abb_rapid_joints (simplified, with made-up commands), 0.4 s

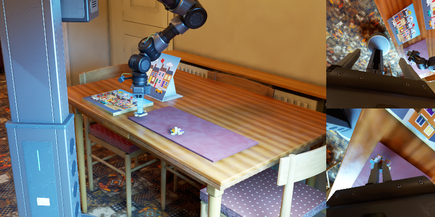R joints 50 51 -122 117 -34 -48 -131, 212 -322 824, 0 0 -100, 100 -3 0, 10. L joints 122 2 -94 132 -66 21 -137, 316 27 1257, 0 0 -100, 0 -100 0, 110. Torso joints 931. Base. Camera -1392 -494 1420, 94 4 -34, 5 -100 1
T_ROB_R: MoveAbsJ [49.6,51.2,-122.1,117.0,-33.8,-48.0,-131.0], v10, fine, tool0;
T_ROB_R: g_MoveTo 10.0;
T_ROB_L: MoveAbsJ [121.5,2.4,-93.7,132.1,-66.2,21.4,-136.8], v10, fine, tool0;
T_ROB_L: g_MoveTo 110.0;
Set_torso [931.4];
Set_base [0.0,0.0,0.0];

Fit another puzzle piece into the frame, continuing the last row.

T_ROB_R: MoveAbsJ [54.1,44.2,-118.1,118.2,-48.8,-46.1,-92.6], v150, fine, tool0;
T_ROB_R: g_MoveTo 0.0;
T_ROB_L: MoveAbsJ [121.6,2.6,-93.7,132.1,-66.2,21.6,-136.9], v10, fine, tool0;
Set_torso [930.1];
Set_base [0.0,-0.2,0.0];
